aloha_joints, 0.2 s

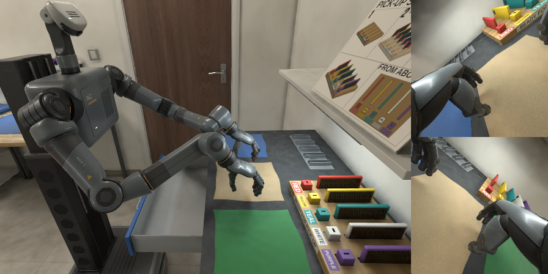R joints 29 21 -25 92 12 -75 34, 663 -160 843, 2 1 -100, 100 -1 2, 57, tips 17 10 123, 27 83 124, 6 83 124, -16 84 121. L joints 48 22 -49 80 19 -72 56, 688 40 844, 1 0 -100, -100 0 -1, 57, tips 17 -10 124, 27 -83 125, 6 -83 125, -16 -84 121. Torso joints 619. Base. Camera 577 -812 1379, -6 89 -45, 100 4 -5
[0.832, 0.389, -0.859, 1.392, 0.340, -1.255, 0.975, 0.59, 0.017, -0.010, 0.124, 0.027, -0.083, 0.125, 0.006, -0.083, 0.125, -0.016, -0.084, 0.121, 0.504, 0.370, -0.439, 1.606, 0.202, -1.311, 0.599, 0.59, 0.017, 0.010, 0.123, 0.027, 0.083, 0.124, 0.006, 0.083, 0.124, -0.016, 0.084, 0.121, 0.619, 0.000, 0.000, 0.000]

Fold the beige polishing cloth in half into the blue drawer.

[0.823, 0.382, -0.867, 1.374, 0.328, -1.232, 0.980, 0.59, 0.017, -0.010, 0.124, 0.027, -0.083, 0.125, 0.006, -0.083, 0.125, -0.016, -0.084, 0.121, 0.514, 0.364, -0.448, 1.560, 0.196, -1.276, 0.598, 0.60, 0.017, 0.010, 0.123, 0.027, 0.083, 0.124, 0.006, 0.083, 0.124, -0.016, 0.083, 0.121, 0.619, 0.000, 0.000, 0.000]
